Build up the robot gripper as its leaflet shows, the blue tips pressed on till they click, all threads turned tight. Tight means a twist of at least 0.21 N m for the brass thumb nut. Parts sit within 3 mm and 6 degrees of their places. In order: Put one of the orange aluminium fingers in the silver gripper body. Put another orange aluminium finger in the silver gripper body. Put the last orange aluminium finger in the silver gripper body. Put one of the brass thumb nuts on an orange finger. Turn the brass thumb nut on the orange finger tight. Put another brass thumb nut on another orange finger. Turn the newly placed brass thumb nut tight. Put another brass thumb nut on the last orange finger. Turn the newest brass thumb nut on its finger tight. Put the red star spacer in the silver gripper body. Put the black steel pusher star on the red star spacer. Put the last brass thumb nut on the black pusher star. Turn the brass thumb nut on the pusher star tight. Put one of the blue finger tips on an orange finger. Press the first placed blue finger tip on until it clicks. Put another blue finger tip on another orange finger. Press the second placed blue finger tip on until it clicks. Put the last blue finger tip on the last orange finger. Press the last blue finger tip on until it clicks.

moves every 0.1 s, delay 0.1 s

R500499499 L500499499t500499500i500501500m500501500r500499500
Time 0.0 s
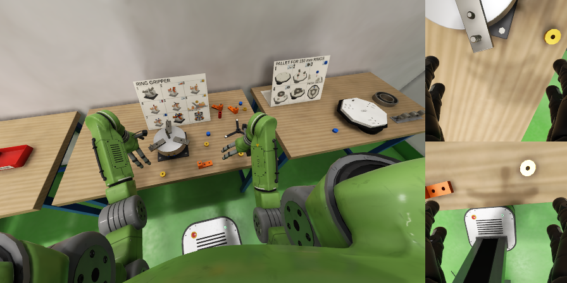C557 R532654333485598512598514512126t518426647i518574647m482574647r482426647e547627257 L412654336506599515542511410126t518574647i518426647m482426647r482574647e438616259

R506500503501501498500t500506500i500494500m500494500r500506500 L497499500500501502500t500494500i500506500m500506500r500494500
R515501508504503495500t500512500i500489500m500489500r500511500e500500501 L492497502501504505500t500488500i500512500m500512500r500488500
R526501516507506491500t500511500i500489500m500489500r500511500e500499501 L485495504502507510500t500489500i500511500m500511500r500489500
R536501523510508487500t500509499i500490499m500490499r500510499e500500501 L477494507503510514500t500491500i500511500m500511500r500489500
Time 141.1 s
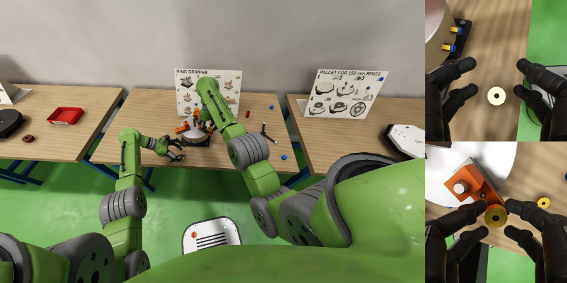C557 R496651371501600500588499548018t518483646i518517646m482517646r482482646e526592300 L459669343574566510513500401046t518531647i518469647m482469647r482531647e438613265

R501499499500444500500
R501499499500445500500
R501500499499444500500
R500500499499444500500
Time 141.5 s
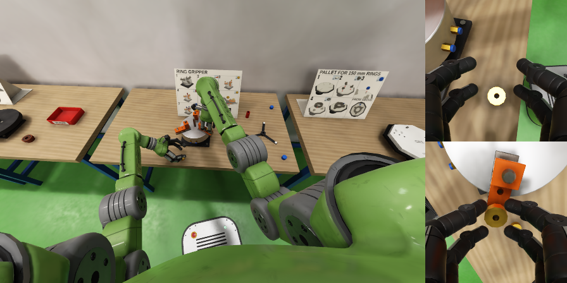C557 R496651371501600500534499594018t518483646i518517646m482517646r482482646e526596300 L459669343574566510513500401046t518531647i518469647m482469647r482531647e438613265

R501499499500445500500
R501500499500444500500
R500500499499444500500
R500500499499444500500
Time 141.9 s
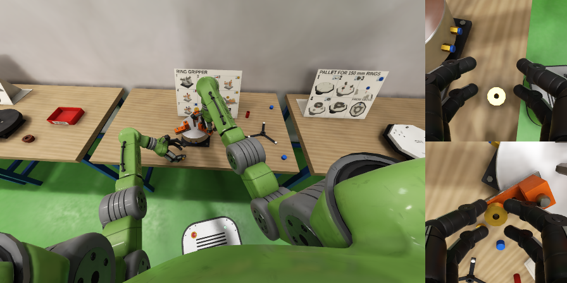C557 R496651371500600501453500588017t518483646i518516646m482517646r482482646e526599301 L459669343574566510513500401046t518531647i518469647m482469647r482531647e438613265

R500500499500444500500
R500500499500445500500
R500499499500445500500
R500500498499444500500
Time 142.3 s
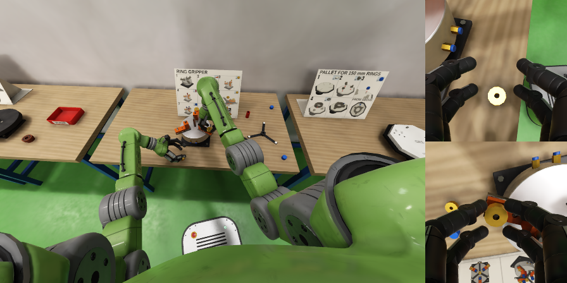C557 R496651371500600500401500514018t518483646i518517646m482515646r482482646e526603301 L459669343574566510513500401046t518531647i518469647m482469647r482531647e438613265

R500500498499444499500m500503501
R500500499500444500500m500503501
R500499500500444500500
R501499499500444500500m500500501
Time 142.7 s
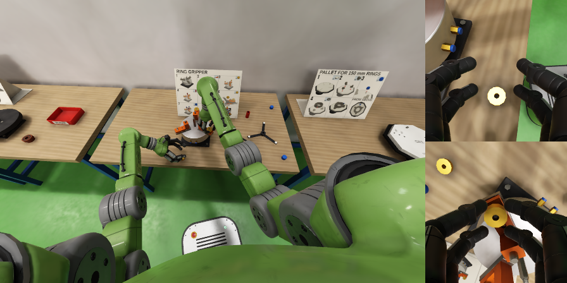C557 R496651371500600500423500436018t518483646i518517646m482518647r482482646e526606302 L459669343574566510513500401046t518531647i518469647m482469647r482531647e438613265

R501499499500444500500m500499500
R501499499500444500500
R501499499500445500500
R501499499500444500500e500502501
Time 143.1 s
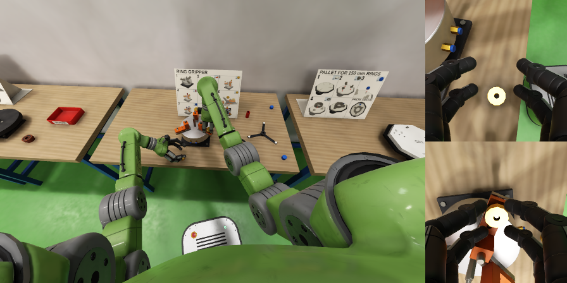C557 R496651371500600500496500400018t518483646i518517646m482517647r482482646e525610303 L459669343574566510513500401046t518531647i518469647m482469647r482531647e438613265

R501499499500444500500e500498500
R499501498500447500500t500502500i500498500m500497500r500502500
R500504498500459500500t500504500i500496500m500495500r500504500
R500504499500474500500t500504500i500496500m500495500
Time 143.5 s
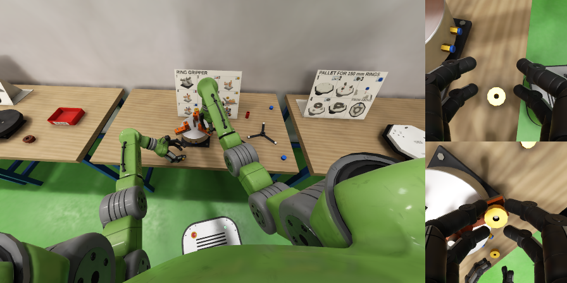C557 R496652371500600500569500427016t518484646i518516646m482516647r482485646e525612303 L458670343574566510513500401046t518531647i518469647m482469647r482531647e438613266

R500502499500488500500t500502500i500498500m500499499r500501500
R500500499500496500500t500507497i500489496m500489495r500510496
Rt500514493i500479490m500478489r500521490
Rt500519490i500472484m500471484r500528485
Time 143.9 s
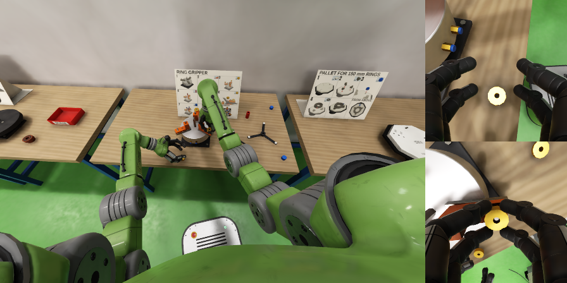C557 R496653371500600500580500440004t519490645i518510645m482511645r482490645e525613303 L459670343574566510513500401046t518531647i518469647m482469647r482531647e438613265

R501498499500504500500t500510495i500485492m500481491r500515493
R500498500500523500500t499507497i500487494m500484493
R500498500501543500500t499505499i500486493m500483492r500516493
R500498500501553500500t499502500
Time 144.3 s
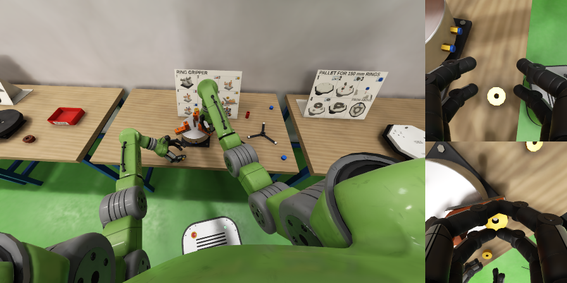C557 R496654371500600499565499424000t519499641i518506644m482507644r482492644e525613303 L459670343574566510513500401046t518531647i518469647m482469647r482531647e438613266

R500498500500556500500t499501500i500487494m500486493r500514494
R500499500500556500500t499499502i500491497m500490496r500510497
R501499500501556500500t499496502i500495498m500494497r500507498
R501499500500556500500t499495503i500497499m500496498r500504499
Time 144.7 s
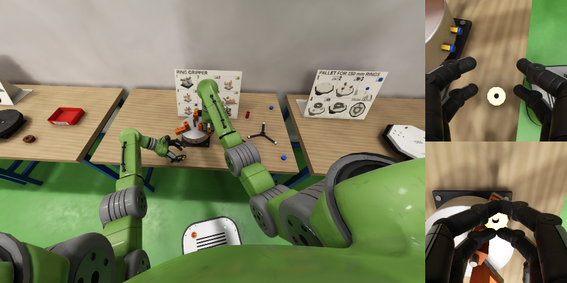C557 R496653371500600500489500401000t519499642i518507645m482508645r482492645e525609302 L459670343574566510513500401046t518531647i518469647m482469647r482531647e438613266

R501500500500555500500t499494503i500498499m500497499r500503499
R501500500500555500500i500499500m500496499r500502499
R501500500500556500500i500499500r500501500
R501500500500556500500t499494503i500500501m500497499r500501500e500493500
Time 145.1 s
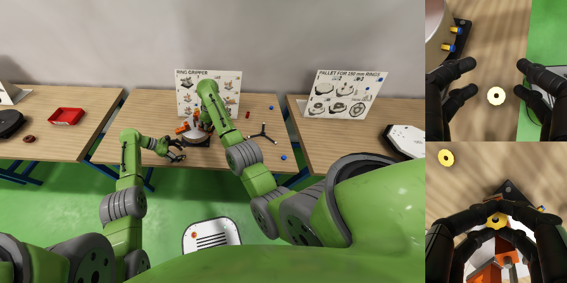C557 R496653371500600500420500440000t519497643i518508645m482509646r482491646e526604302 L459670343574566510513500401046t518531647i518469647m482469647r482531647e438613266

R501500500500556500500m500497500r500501500
R502501500500556500500i500501500m500498500r500501500
R502501499501555500500r500501500
R502501499501555500500
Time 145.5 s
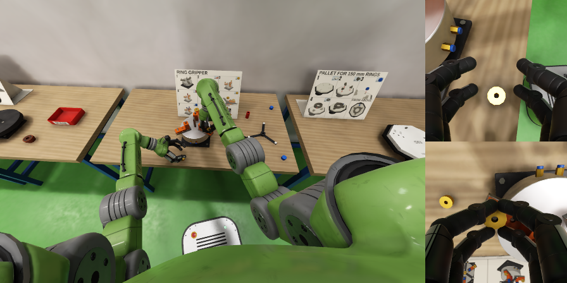C557 R496653372500600500402500518000t519495644i518509646m482509647r482491646e526600301 L459670343574566510513500401046t518531647i518469647m482469647r482531647e438613266

R502501499500556500500t499496502e500496501
R502501498500556500500m500499499r500500499
R502501498500555500500t499496502e500502501 Le500499501
R501501498500555500500e499502501
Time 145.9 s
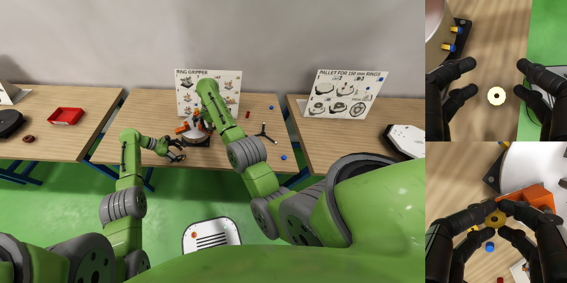C557 R496653371500600500446500584000t519494644i518510646m482509647r482491646e526597300 L459669343574566510513500401046t518531647i518469647m482469647r482531647e438613265

R501501498500555500500r500499501e499502501
R501501497500555500500e499500501
R500502497500556500500e499501501
R500502498500555499500e499501502
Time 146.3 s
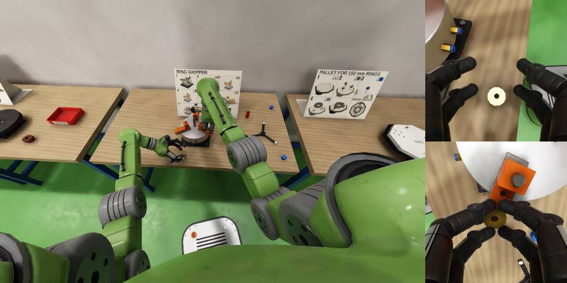C557 R496652371500600500514500599000t519494645i518510646m482509646r482491646e526597300 L459669343574566510513500401046t518531647i518469647m482469647r482531647e438612265

R500502498500555500500e499501502
R499502498500555500500e499501501
R499502498500556500500e499500501
R499502499500556500500
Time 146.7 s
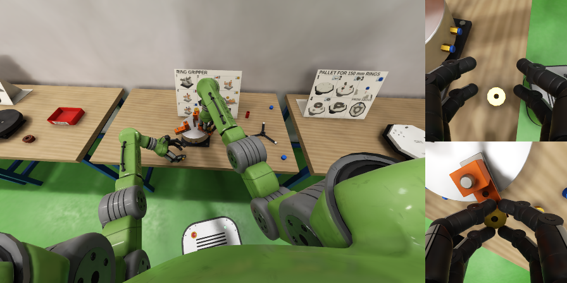C557 R496653372500600500587500548001t519493645i518510646m482509646r482491646e526597301 L458669343574566510513500401046t518531647i518469647m482469647r482531647e438612266

R499502499500551500500m500499500r500499500e499500501 Le500499501
R499501499500532500500t499495502i500501500m500501500r500497500
R499502500500512500500t499492502i500505500m500505500r500494500
Rt499490502i500507500m500507500r500491501
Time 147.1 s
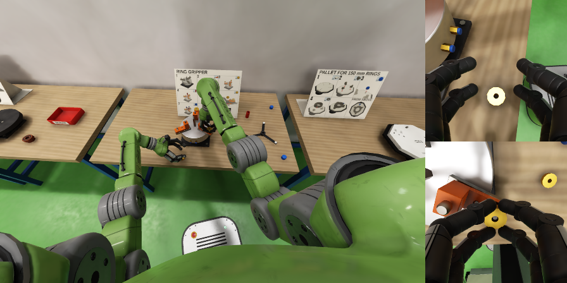C557 R496652372500600500600500492003t519492645i518511646m482510646r482491646e526597301 L458669343574566510513500401046t518531647i518469647m482469647r482531647e438612266

Rt499492500i500506500m500507500r500491501
R501499499t500496500r500493501
Rr500498500
hold
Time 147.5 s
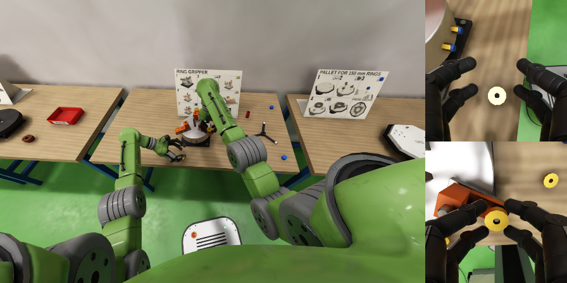C557 R496653371500600500600500491018t518483646i518517646m482517646r482483646e526597300 L459669343574566510513500401046t518531647i518469647m482469647r482531647e438612265

R500499498500499500500
R500497499500492500500
R500495499500482500500
R501496499500466500500
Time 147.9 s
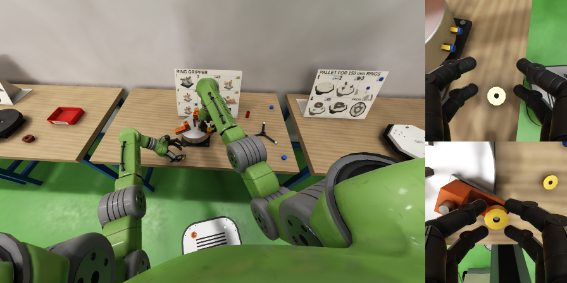C557 R496652371500600500600500499019t519482647i518518646m482518646r482482646e526597300 L459669343574566510513500401046t518531647i518469647m482469647r482531647e438612266

R501499499500452500500
R501500499500445500500
R501499499500444500500
R501499499500445500500
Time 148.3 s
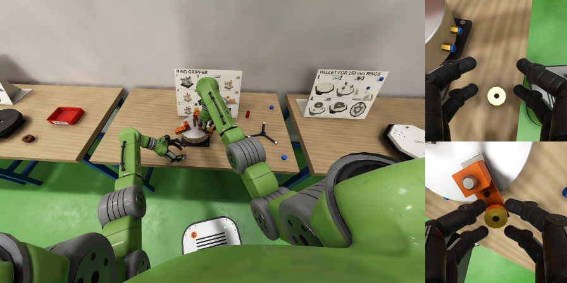C557 R496652371500600500582500557019t519482647i518518646m482518646r482482646e526599300 L459669343574566510513500401046t518531647i518469647m482469647r482531647e438612265

R500499499499444500500
R500500499499444500500
R500499499500444500500
R501499499500444500500
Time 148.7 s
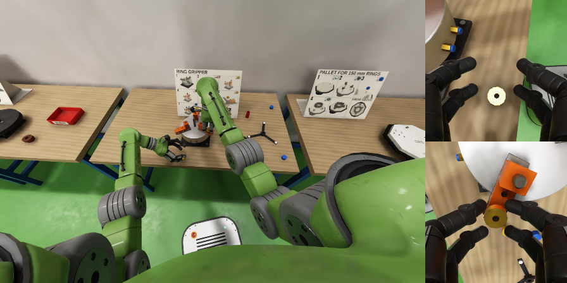C557 R496652371500600500514500599019t519482647i518518646m482518646r482482646e526602301 L459669343574566510513500401046t518531647i518469647m482469647r482531647e438612265

R501499498500444500500
R500501498499444500500
R499501499499444500500
R499500500500445500500i500502501
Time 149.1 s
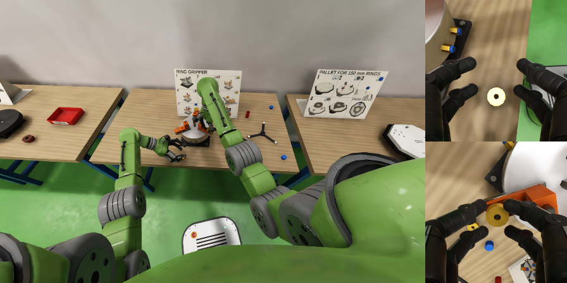C557 R496651371500600500428500569018t519482647i518516646m482518646r482482646e525606302 L458669343574566510513500401046t518531647i518469647m482469647r482531647e438612266

R500499499500444500500
R501499498500444500500
R500500498500444500500
R500500499500444499500i500499500m500504501
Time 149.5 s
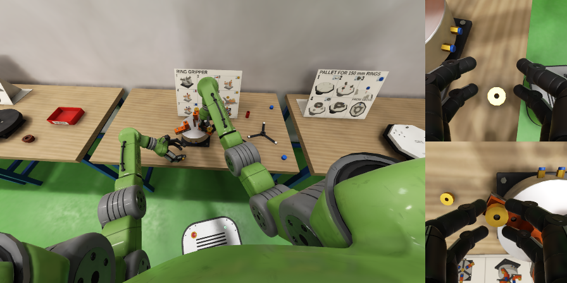C557 R496651371500600500400500493020t519482647i518518647m482515646r482482646e525609302 L458669343574566510513500401046t518531647i518469647m482469647r482531647e438612266

R499500499499444499500
R500499499499444500500m500502501e499500502
R501499499500445500500m500500501e500497501 Le499502501
R501499499500445500500m500499500
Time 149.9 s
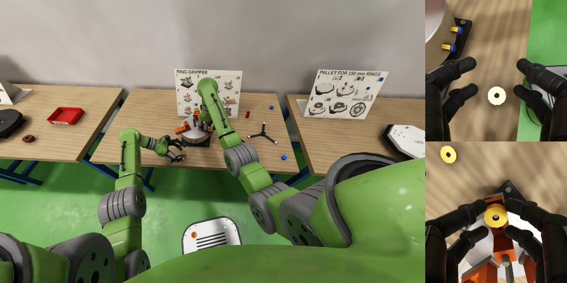C557 R496652371500600500438500421019t519482647i518517647m482518647r482482646e525612303 L459669343574566510513500401046t518531647i518469647m482469647r482531647e438612265

R501500498500444500500e499502502
R501499499500444500500e500500501
R501499499500444500500e500499502
R501499499500444500500e500499502
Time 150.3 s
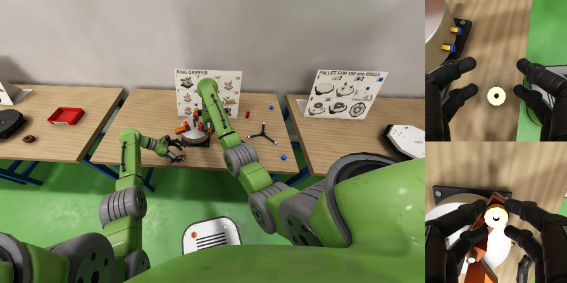C557 R496652371500600500507500400019t519482647i518517647m482517647r482482646e525612303 L459670343574566510513500401046t518531647i518469647m482469647r482531647e438613265

R499500499500446500500t500503500i500497500m500497500r500501501
R499503499500459500500t500505500i500495500m500495500r500503501
R499505499500474500500t500505500i500495500m500495500r500503501
R500503499500487500500t500503499i500494498m500495498r500505498
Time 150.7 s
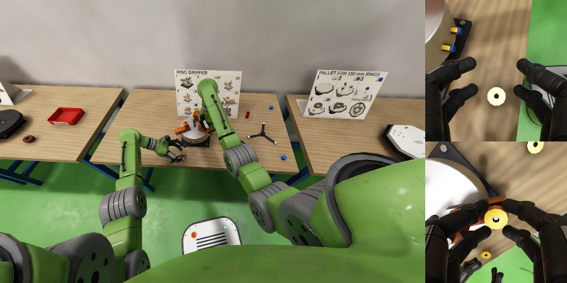C557 R496653371500600500576500434012t519486647i518514647m482514647r482486647e525613303 L459670343574566510513500401046t518531647i518469647m482469647r482531647e438613266

Rt500511496i500483493m500484493r500516493
Rt500517492i500475487m500475487r500524487
Rt500511495i500482491m500481491r500518492
R500498499500504500500t499506498i500488495m500487495r500513495
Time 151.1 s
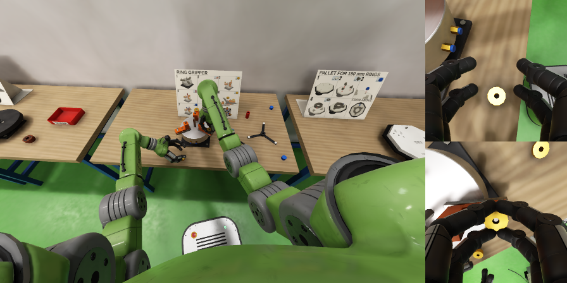C557 R496654371500600500580499440000t519494644i518507645m482508644r482492644e525614303 L459670343574566510513500401046t518531647i518469647m482469647r482531647e438613265

R500497500500523500500t499502499i500492497m500492497r500509497
R500497500501543500500t499499501i500496499m500496499r500505499
R501498499501553500500i500497499m500497499r500503499
R501498499501556500500t499499501i500498499m500498499r500502499
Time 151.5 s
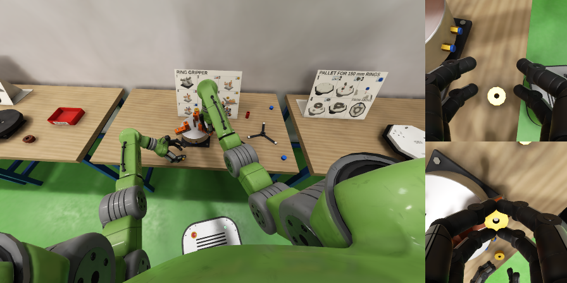C557 R496654371501600500549500413000t519494645i518508645m482508645r482492645e525613303 L459670343574566510513500401046t518531647i518469647m482469647r482531647e438613265

R500499500500556500500t499498501i500499500m500499500r500501500
R500499500500555500500i500500499r500501500
R501499499500555500500t499497501i500501500m500500501r500499500
R501499499501555500500
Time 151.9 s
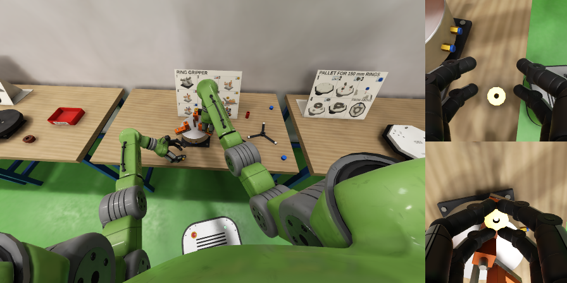C557 R496654371500600500468500405000t519493645i518509646m482509646r482491646e525608302 L459670343574566510513500401046t518531647i518469647m482469647r482531647e438613266

R501499499501555500500m500501500
R500499499500555500500
R501499499500555500500i500501500
R501499499500554500500
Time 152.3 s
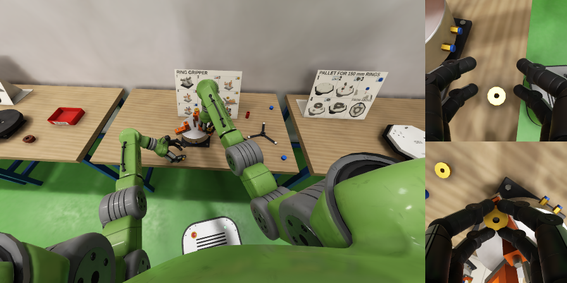C557 R496654371501600500409500459002t519491646i518509646m482509646r482491646e526604301 L459670343574566510513500401046t518531647i518469647m482469647r482531647e438613266

R501499499500554500500r500499500
R500499499501555500500t499498500e500494501
R500499499501555500500
R501499499500555500500r500499501e500495501
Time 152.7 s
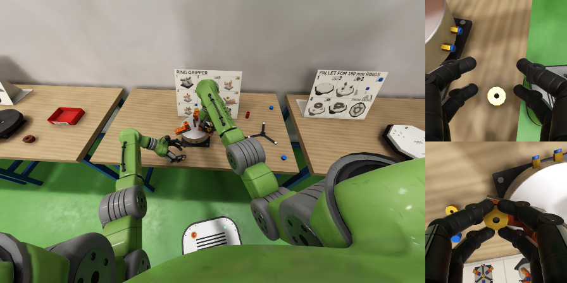C557 R496654371501600500408501538004t519490646i518510646m482510646r482490646e526600300 L459670343574566510513500401046t518531647i518469647m482469647r482531647e438613265

R501499499500555500500t500503500i500496500m500497500r500503500
R501499499501555500500t500507498i500491497m500491497r500508497e500498501
R501499499501554500500t500507498i500491497m500490497r500509497e500501501
R501499499500554501500t500505499i500494498m500494498r500506498e500503502
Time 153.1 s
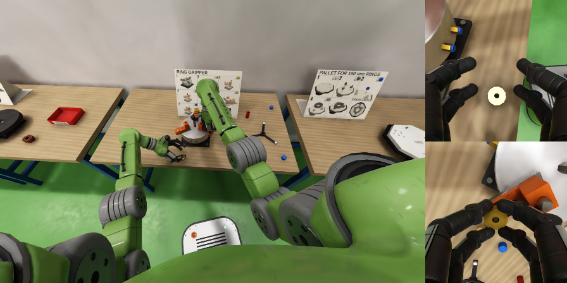C557 R496653371501600500465500594002t518490646i518509646m482509646r482491646e526597300 L459669343574566510513500401046t518531647i518469647m482469647r482531647e438612265

R501499499500555501500t500503499i500496499m500496499r500504499e500500502
R501499499500555500500t500502499i500497499m500497499r500503499e499501501 Le499499502
R500500499501555499500i500498499m500498499r500502499
R500500499501555500500t500502499e499500501 Le499499502
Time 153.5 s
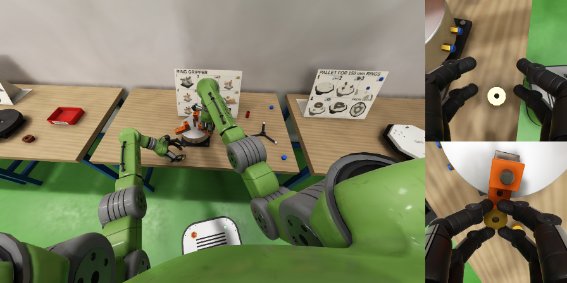C557 R496653371500600500544500590003t519490647i518509646m482509647r482490646e526597301 L459669343574566510513500401046t518531647i518469647m482469647r482531647e438612265

R500499499500555500500t500501499i500499499m500499499r500502499
R500499499500555500500i500499500r500501500
R500499499501555500500
R501499499501551500500t500501500i500499500m500499500
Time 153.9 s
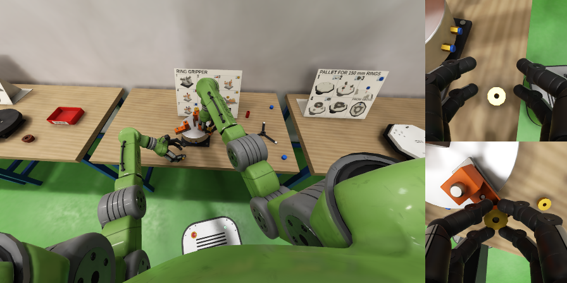C557 R496653371501600500596500529004t519490646i518509646m482510647r482490646e526595300 L459669343574566510513500401046t518531647i518469647m482469647r482531647e438611265

R500499499500532500500
Rt500499500i500500499m500501500r500499500
Rt500498500i500501500r500498500
Rt500497500i500502500m500502500r500497500
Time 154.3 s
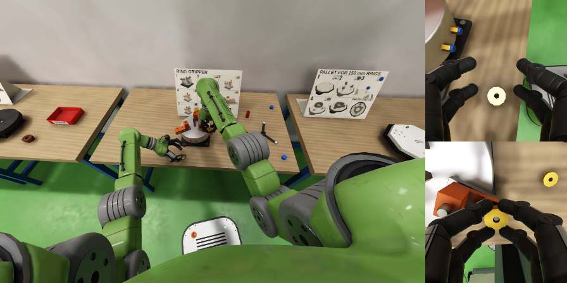C557 R496652371500600499600499491005t519489646i518510647m482511647r482490646e526591300 L459669343574566510513500401046t518531647i518469647m482469647r482531647e438611266

Rt500497500i500503500m500503500r500497500
Rt500495500i500507500m500506500r500494500
Ri500507500m500506500r500493500
Ri500506500m500504500r500495500
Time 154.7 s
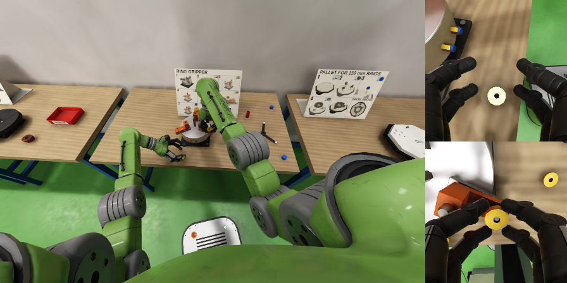C557 R496652371500600500600500491012t519485646i518513647m482514647r482487646e526591300 L459669343574566510513500401046t518531647i518469647m482469647r482531647e438611265

Ri500502500m500501500r500498500
R501499499500499500500
R501497499500492500500i500499500
R501495499500482500500
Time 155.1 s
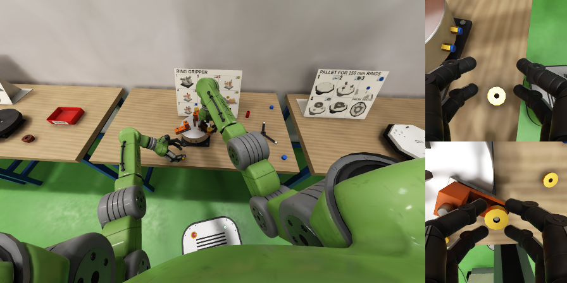C557 R496652371501600499600499493019t519483646i518518647m482518647r482482646e526591300 L459669343574566510513500401046t518531647i518469647m482469647r482531647e438611265

R501496499500466500500
R501498499500452500500
R500500498500446501500
R500500498500445501500
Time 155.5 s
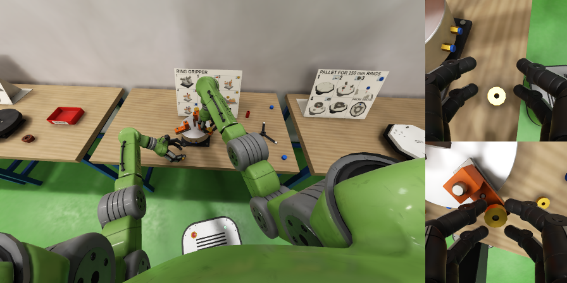C557 R496651371501600500588500547018t519483646i518517647m482518647r482482646e526593300 L459669343574566510513500401046t518531647i518469647m482469647r482531647e438611265

R501500499500444500500
R501499499500444500500
R501499499500444500500
R501500499500444500500
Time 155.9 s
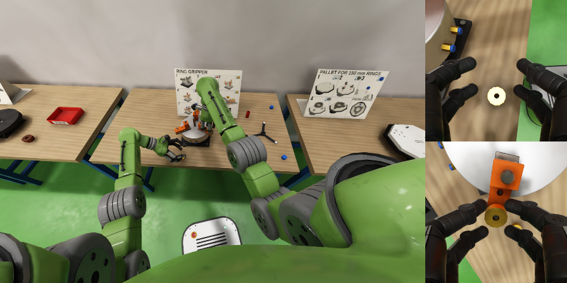C557 R496651371500600500524500597018t519483646i518517647m482518647r482482646e526597300 L459669343574566510513500401046t518531647i518469647m482469647r482531647e438611265

R500500499499444500500
R501499499500444500500
R499499499500444500500
R499500499499444499500i500503501
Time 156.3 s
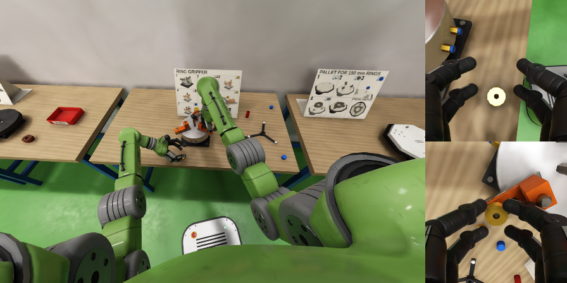C557 R496651371500600500453500588016t519483646i518515646m482518647r482482646e526600301 L458668343574566510513500401046t518531647i518469647m482469647r482531647e438611266

R499499499499444500500
R500500499500444500500
R501500499500444500500
R500500498500444500500i500500499
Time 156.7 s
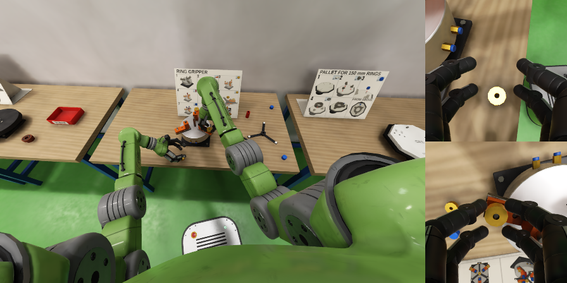C557 R496651371500600500401500514019t519483646i518518647m482514646r482482646e526604301 L459669343574566510513500401046t518531647i518469647m482469647r482531647e438611265

R499500499500444500500m500505501
R500499499500444500500m500505501
R500499499500444500500m500502500
R501499499500445500500i500500501
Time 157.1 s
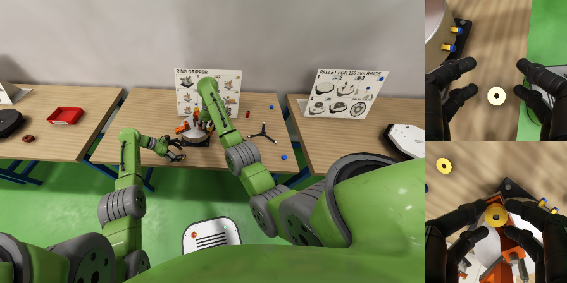C557 R496651371500600500424500436019t519483646i518518646m482518647r482482646e526607302 L459669343574566510513500401046t518531647i518469647m482469647r482531647e438611265

R501499499500445499500m500499500
R501499499500444500500
R501499499500444500500e499501502
R501500499500444500500e500497501 Le499502502
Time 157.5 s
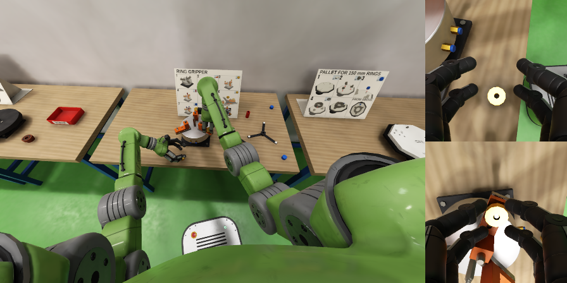C557 R496651371500600500497500400019t519483646i518518647m482518647r482482646e525611303 L459669343574566510513500401046t518531647i518469647m482469647r482531647e438612265

R500500498500444500500
R499501497500447500500t499502500i500496500m500497500r500501501
R499503499500459500500t499505500i500494500m500495500r500503501
R499504500500474500500m500495500r500504501
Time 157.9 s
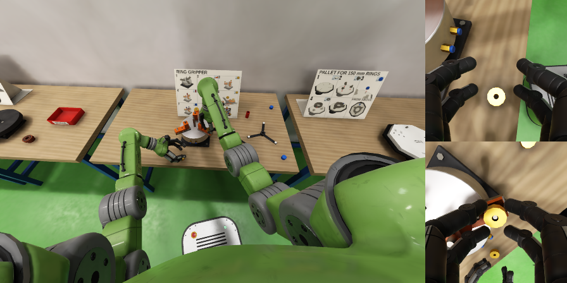C557 R496652371500600500569500427016t518484646i518516647m482516647r482484646e525612303 L458669343574566510513500401046t518531647i518469647m482469647r482531647e438613266

R500502499500488499500t500503499i500495498m500495498r500504498
R501500498500496499500t500510496i500484493m500484493r500516493
Rt500516492i500475487m500475487r500524487
R501499499i500478489m500479489r500520490
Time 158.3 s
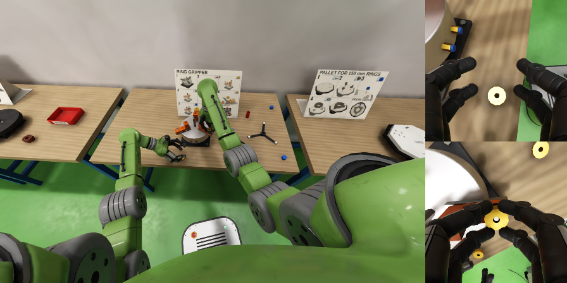C557 R496653371501600500580499440002t518490645i518508645m482509645r482492644e525613303 L459669343574566510513500401046t518531647i518469647m482469647r482531647e438612265

R500499499500504500500t500511495i500483492m500483492r500516493
R500499500500523500500t500508497i500485493m500485494r500514494
R500499500500543500500t499505498i500487494m500487494r500513494
R501499500501553500500t499504499i500490496m500489496r500510496
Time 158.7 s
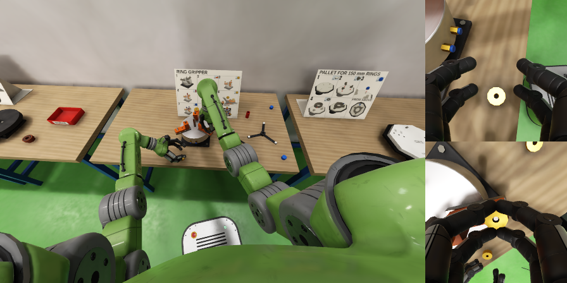C557 R496653371501600500565499424000t519494644i518507645m482507645r482493644e525613304 L459669343574566510513500401046t518531647i518469647m482469647r482531647e438612266

R501500500501556500500t499502499i500493497m500493497r500507497
R501500499501556500500t499500500i500496498m500495498r500504498
R501500499500556500500t499499501i500498499m500497499r500502500
R501500500500556500500t499499501i500499500m500498500r500501500
